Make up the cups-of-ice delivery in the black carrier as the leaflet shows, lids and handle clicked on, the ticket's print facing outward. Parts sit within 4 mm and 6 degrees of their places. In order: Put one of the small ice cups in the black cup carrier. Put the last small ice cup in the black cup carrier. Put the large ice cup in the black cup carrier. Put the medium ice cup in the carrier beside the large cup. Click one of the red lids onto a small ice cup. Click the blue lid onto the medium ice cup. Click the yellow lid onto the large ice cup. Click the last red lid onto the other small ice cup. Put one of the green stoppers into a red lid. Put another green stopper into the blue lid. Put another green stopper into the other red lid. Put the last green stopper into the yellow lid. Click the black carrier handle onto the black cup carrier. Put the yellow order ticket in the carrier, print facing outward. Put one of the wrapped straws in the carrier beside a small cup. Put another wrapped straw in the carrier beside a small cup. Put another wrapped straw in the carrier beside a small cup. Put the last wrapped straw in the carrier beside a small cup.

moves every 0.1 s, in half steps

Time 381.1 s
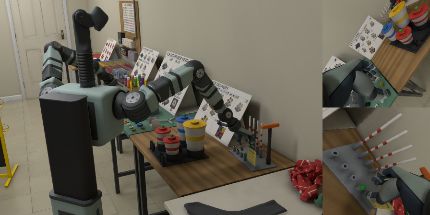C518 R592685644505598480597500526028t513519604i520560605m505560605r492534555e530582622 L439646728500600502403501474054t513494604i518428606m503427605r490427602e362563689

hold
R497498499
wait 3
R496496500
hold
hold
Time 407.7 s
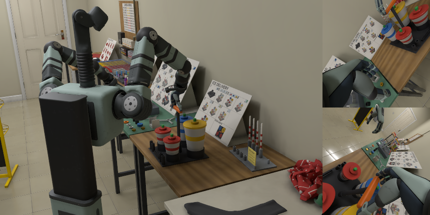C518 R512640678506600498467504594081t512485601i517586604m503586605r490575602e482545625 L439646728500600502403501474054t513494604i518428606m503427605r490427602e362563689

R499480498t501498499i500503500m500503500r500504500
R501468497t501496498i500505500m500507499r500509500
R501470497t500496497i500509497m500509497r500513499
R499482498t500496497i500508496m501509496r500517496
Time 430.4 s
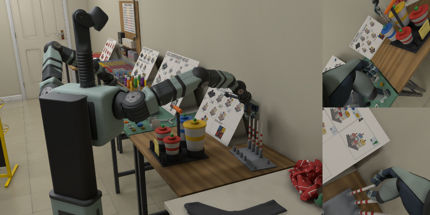C518 R604658679500600500581500558021t513522604i520556606m505556606r492534555e535588616 L439646728500600502403501474054t513494604i518428606m503427605r490427602e362563689

hold
R497500499t500503500i500495500m500496500
R496504500501502502500t500505500i500494500m500494500
Ri500494500
R496500497500500500500t500505500i500494500m500494500
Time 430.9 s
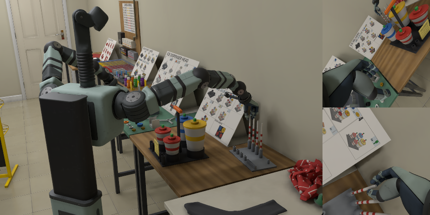C518 R604659679499600500582501557012t513526604i520550606m505551606r492534555e535589617 L439646728500600502403501474054t513494604i518428606m503427605r490427602e362563689

Rt500504500
Rt500504500
Rt500502499i500498499m500498499
Rt500504499i500498499m500497499r500500498
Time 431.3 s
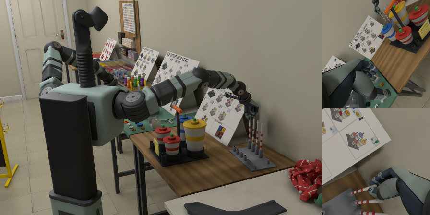C518 R604659679500600500582500558005t513530605i520547606m505547606r492534555e535589617 L439646728500600502403501474054t513494604i518428606m503427605r490427602e362563689

Ri500496499
Rr500500497
hold
Rt500504499m500497499r500501498
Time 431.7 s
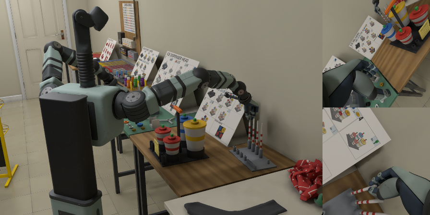C518 R604659679500600500582500558002t513531604i520544605m505546605r492534553e535589617 L439646728500600502403501474054t513494604i518428606m503427605r490427602e362563689

hold
Rt500503499
R497492499t500502499m500498499
R497472499t500501500i500499500r500500501
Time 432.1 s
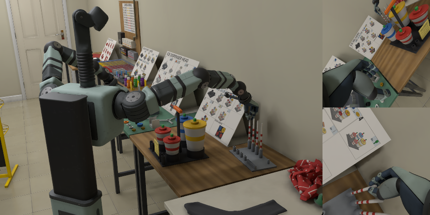C518 R604659679500600500582500558002t513530604i520544605m506545605r492535551e535589617 L439646728500600502403501474054t513494604i518428606m503427605r490427602e362563689

R496448497m500499499
R494434496t501502500r500499502
R492432497
R482438505
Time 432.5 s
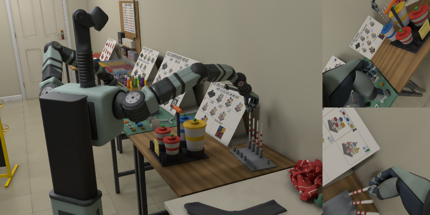C518 R604647679500600500582500558002t513530605i520544606m506546605r492534553e533583616 L439646728500600502403501474054t513494604i518428606m503427605r490427602e362563689

R468448516500498500500
R438468532e486474503
R413488544500498500500t500501500r500500501
R400496551499496498500
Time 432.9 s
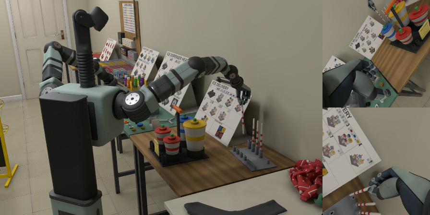C518 R592640685500600500581500558003t513530605i521544606m506545605r492534553e531576615 L439646728500600502403500474054t513494604i518428606m503427605r490427602e362563689

R398498552m500499500
R398500552500496500500
R400500551
R401500552500496500500
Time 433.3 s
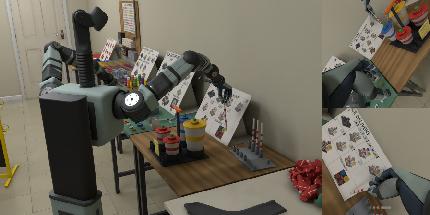C518 R571640696500600500580500560003t513529605i520544606m506545605r492534554e525571620 L439646728500600502403501474054t513494604i518428606m503427605r490427602e362563689

R401500552500496500500i499500500
R400500551500496500500
R400500551
R400500551500496500500e458504550
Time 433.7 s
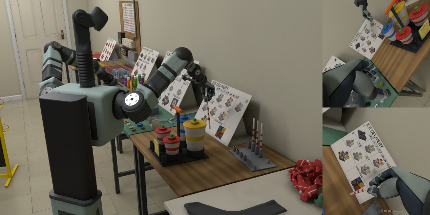C518 R551641708500600500578500562003t513529605i520545606m506545605r492534554e517568628 L439646728500600502403501474054t513494604i518428606m503427605r490427602e362563689

R400500551
R402500550501496502500
R402500550
R402500550500496500500t499501499
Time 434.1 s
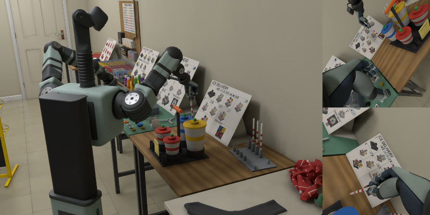C518 R530641719500600500577500564003t513529605i520545606m506545605r492534554e506569638 L439646728500600502403501474054t513494604i518428606m503427605r490427602e362563689

R399500544
R396500533502496499500
R394500516502496499500
R396500485500496500500
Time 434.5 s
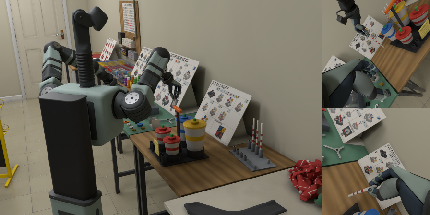C518 R508641727501600501575499566003t513529604i520545606m506545605r492534554e493569646 L439647728500600502403501474054t513494604i518428606m503427605r490427602e362563689

R402498458500496500500t500502500
R418498432500496500500e498470479
R432500415500496500500e511468472
R445500405500496500500e515466468
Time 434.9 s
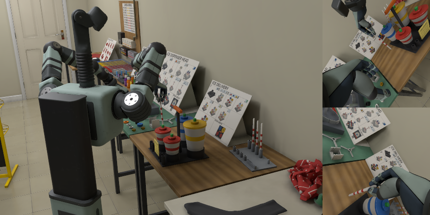C518 R489642715501600501573499568003t513530605i520545606m506545605r492534554e491563642 L439646728500600502403501474054t513494604i518428606m503427605r490427602e362563689

R450498402500496500500
R453500403500496500500
R456502413500496500500e484464468
R467510436e479474481
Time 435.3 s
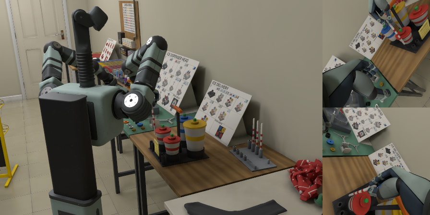C518 R479642695501600501571498571003t513530605i520545606m506545605r492534554e491555634 L439646728500600502403501475054t513494604i518428606m503427605r490427602e362563689

R483518462e487494497
R494518483
R499514494
R501506497
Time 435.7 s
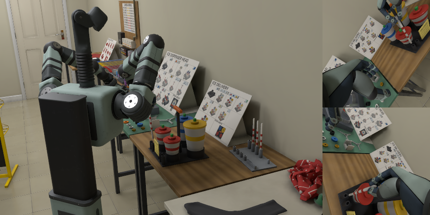C518 R477645690501600501571499570003t513530605i520545606m506545605r492534554e489554634 L439646728500600502403501474054t513494604i518428606m503427605r490427602e362563689

hold
R500498496500498500500
hold
hold
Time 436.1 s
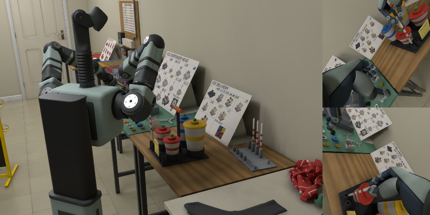C518 R476645690501600500570499571003t513530605i520545606m506545605r492534554e489554634 L439646728500600502403501474054t513494604i518428606m503427605r490427602e362563689

hold
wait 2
R504500496
hold
hold
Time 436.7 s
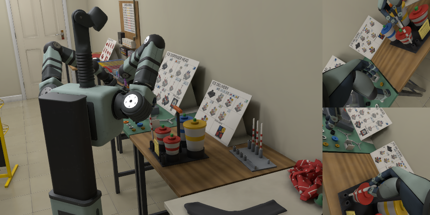C518 R477646690501600500570499571003t513530605i520545606m506545605r492534554e490554634 L439646728500600502403501474054t513494604i518428606m503427605r490427602e362563689

R501500497
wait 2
R500502500500500504500
R499506503501500511500
R501506502501500511500
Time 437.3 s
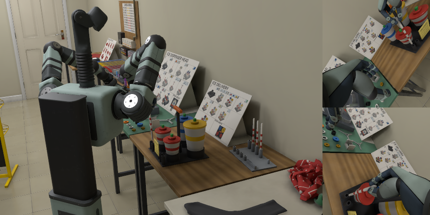C518 R477647690497600500570502571003t513530605i520545606m506545605r492534554e492555634 L439646728500600502403501474054t513494604i518428606m503427605r490427602e362563689

R502504499
hold
R498500496
hold
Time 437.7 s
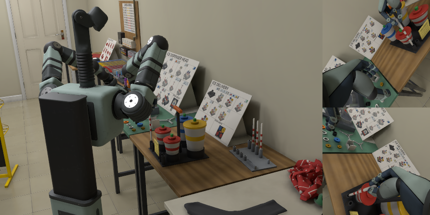C518 R477647690495600501570503571003t513530605i520545606m506545605r492534554e493555634 L439646728500600502403501474054t513494604i518428606m503427605r490427602e362563689

hold
R498500496
hold
R498504496
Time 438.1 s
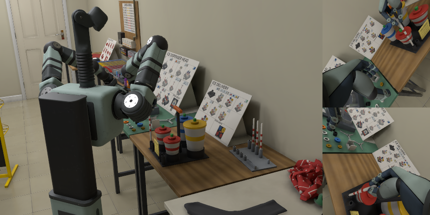C518 R476647690495600501570503571003t513530605i520545606m506545605r492534554e493556634 L439646728500600502403501474054t513494604i518428606m503427605r490427602e362563689

R498508496
R501512497
R501514497
hold
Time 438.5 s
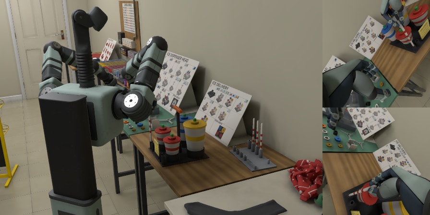C518 R476650690495600501570503571003t513530605i520545606m506545605r492534554e492557636 L439646728500600502403501474054t513494604i518428606m503427605r490427602e362563689

R501502497
hold
hold
R501518497
R501536497
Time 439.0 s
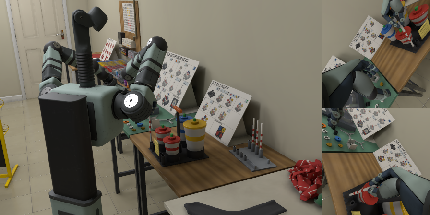C518 R476652690495600501570503571003t513530605i520545606m506545605r492534554e492558636 L439646728500600502403501474054t513494604i518428606m503427605r490427602e362563689

R499542498
R499536498
R501524497
R501510497
